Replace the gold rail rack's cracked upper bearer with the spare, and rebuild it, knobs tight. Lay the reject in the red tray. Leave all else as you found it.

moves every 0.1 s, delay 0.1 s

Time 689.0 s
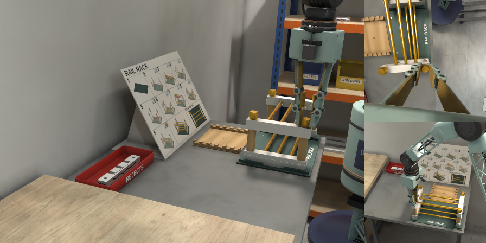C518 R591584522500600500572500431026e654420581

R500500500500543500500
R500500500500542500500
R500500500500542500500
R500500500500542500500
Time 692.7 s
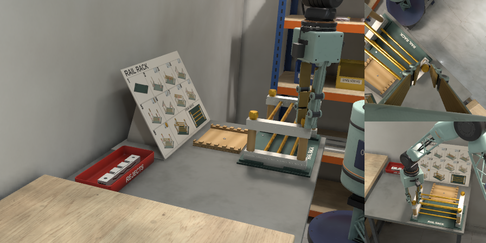C518 R591584522500600500538500407037e654420581

R500500500500458500500
R500500500500458500500
R500500500500458500500
R500500500500458500500
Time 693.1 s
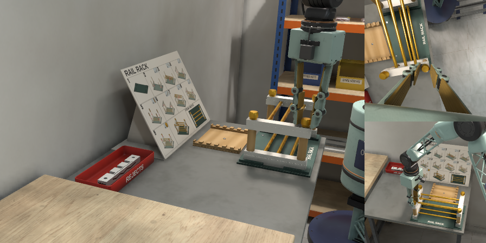C518 R591584522500600500584500446037e654420581

R500500500500458500500
R500500500500458500500
R500500500500458500500
R500500500500458500500
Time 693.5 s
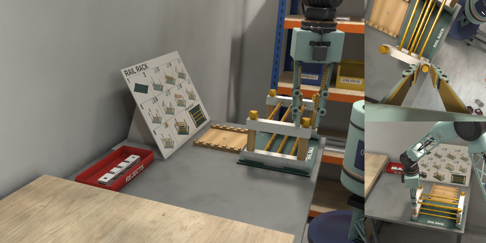C518 R591584522500600500600500498037e654420581

R500500500500458500500
R500500500500458500500
R500500500500458500500
R500500500500458500500
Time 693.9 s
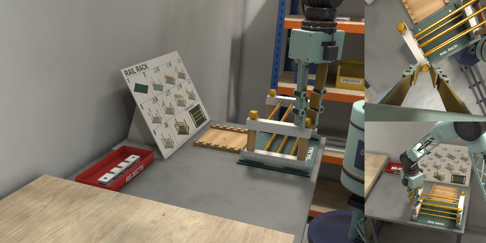C518 R591584522500600500578500562037e654420581

R500500500500458500500
R500500500500458500500
R500500500500458500500
R500500500500459500500
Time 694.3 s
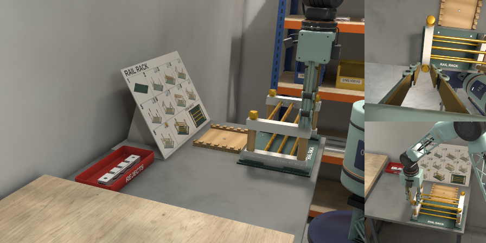C518 R591584522500600500527500596037e654420581

R500500500500458500500
R500500500500463500478
R500500500500478500500
R500500501500492500500
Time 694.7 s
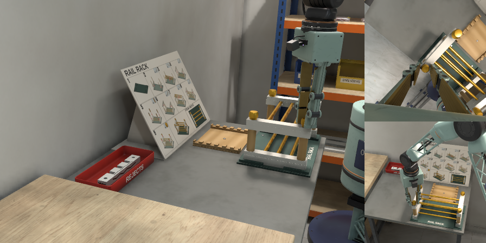C518 R591584522500600500472500596037e655420581

hold
R500500500
hold
hold
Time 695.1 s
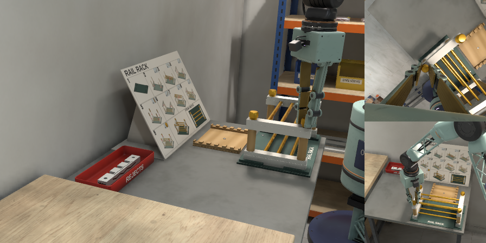C518 R591584522500600500469500595027e655420581

hold
hold
R500500500500517500500
R500500500500534500500
R500500500500542500500
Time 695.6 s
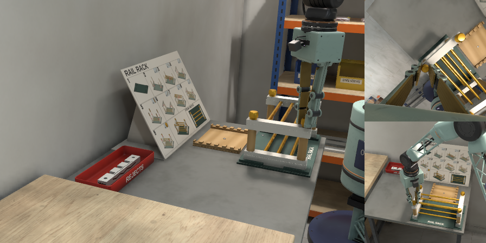C518 R591584522500600500478500597027e655420581

R500500500500542500500
R500500500500542500500
R500500500500542500500
R500500500500542500500
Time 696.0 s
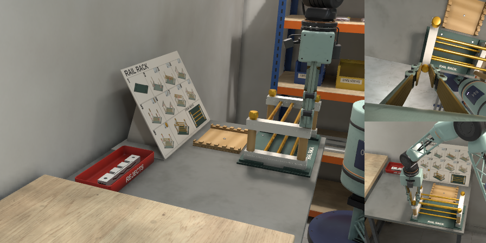C518 R591584522500600500545500589027e654420581

R500500500500542500500
R500500500500542500500
R500500500500542500500
R500500500500542500500
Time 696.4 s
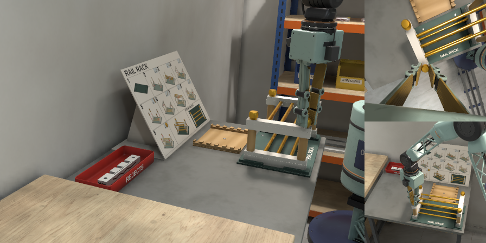C518 R591584522500600500585500553027e654420581

R500500500500542501500
R500500500500542501500
R500500500500542500500
R500500500500542500500
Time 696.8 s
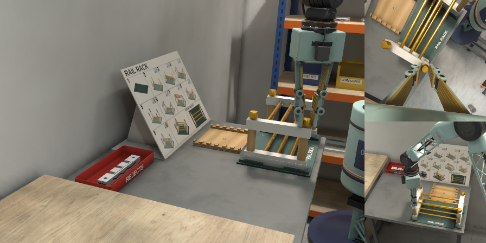C518 R591584522500600500600500494027e654420581

R500500500500542500500
R500500500500542500500
R500500500500542500500
R500500500500542500500
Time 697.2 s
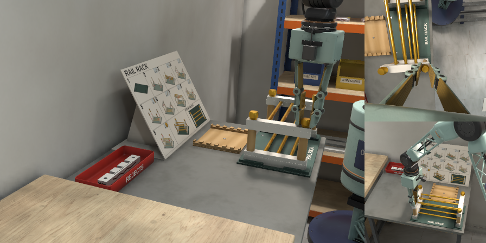C518 R591584522500600500573500432027e654420581

R500500500500542500500
R500500500500542500500
R499500500500542500500
R499500500500542500500
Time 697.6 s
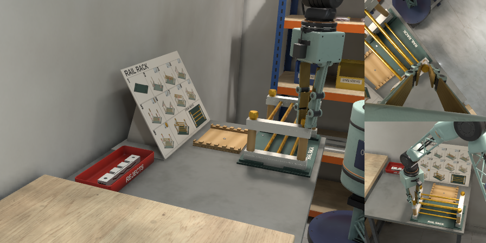C518 R591584522500600500527500404027e654420581

R500500500500542500500
R500500500500542500500
R500500500500542500500
R500500500500542500500
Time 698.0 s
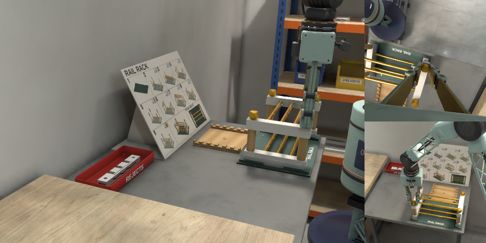C518 R591584522500600500466500406027e654420581

R500500500500540500500
R500500500500537500500
R500500500500535500500
R500500500500534500500
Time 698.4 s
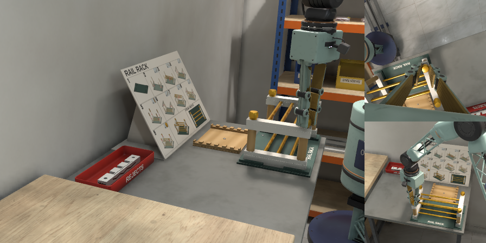C518 R591584522500600500416500445027e654420581

R500500500500534500500
R500500500500535500500
R500500500500535500500
R500500500500535500500
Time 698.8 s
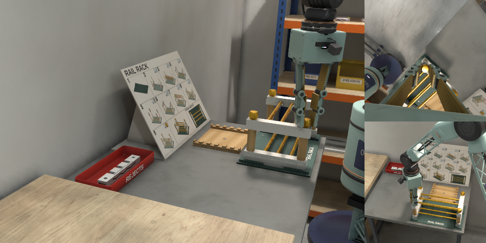C518 R591584522500600500401500485027e654420581

R500500500500527500500
R500500500500514500500
hold
hold
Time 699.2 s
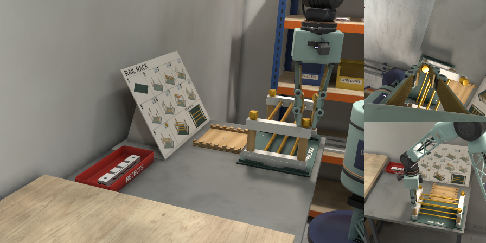C518 R591584522500600500402500521026e654420581

R500500500500502500516
hold
hold
hold
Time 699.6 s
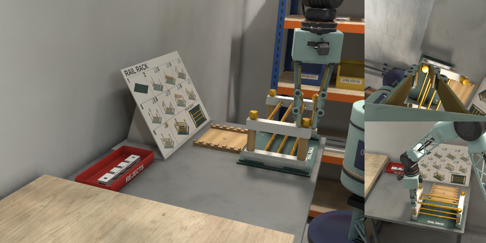C518 R591584522500600500402500522042e654420581

hold
hold
R500498500
R500491500
R500484500
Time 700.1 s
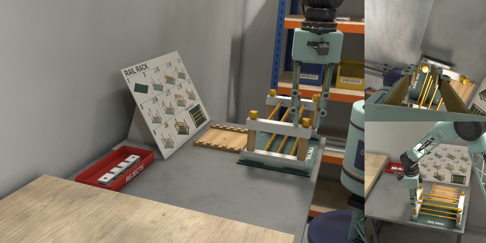C518 R591584522500600500403500523042e655419582

R500482500
R500484500
R500482500
R500477500
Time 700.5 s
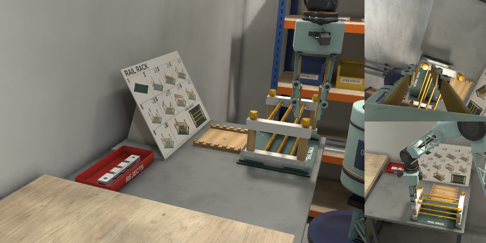C518 R591578522500600500403500523042e658418584

R500468500
R500460500501500499538
R500458500
R500463500
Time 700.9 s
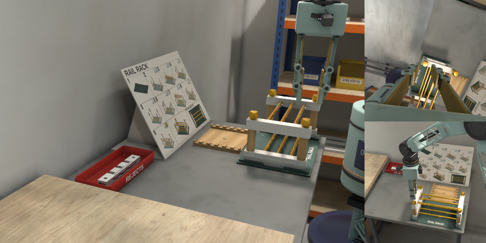C518 R591565522500600500403500523042e663415589

R500473500
R499483500
R500493500
R500498500500500500500
